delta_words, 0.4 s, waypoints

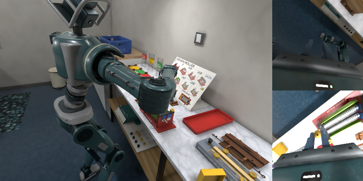R 165 447 635, 1 100 0, -7 0 100, 22. L -314 422 1195, 0 100 0, 73 0 -69, 34. Base. Camera 597, 2 48 88, 100 -4 0

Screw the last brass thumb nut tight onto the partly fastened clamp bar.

R left 9 away 21 ccw 7 close 22 L right 0 tipaway 0 B500500500
